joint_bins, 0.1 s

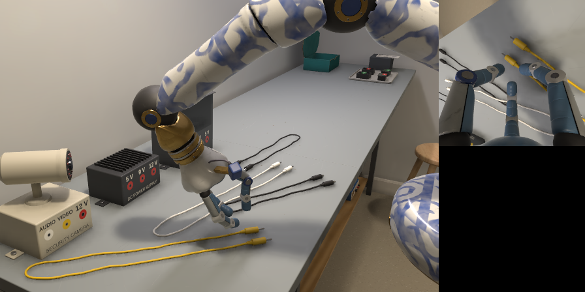R joints -33 60 -16 71 2 81 -23, 489 139 51, -40 -38 -84, 61 57 -55, 27, tips 0 -22 147, 19 11 146, -19 11 146. Torso joints 540. Base. Camera 187 771 455, 44 -82 -36, -88 -47 1

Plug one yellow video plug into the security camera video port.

128 128 128 128 128 128 128 50 128 128 128 128 128 128 128 128 128 128 128 128 128
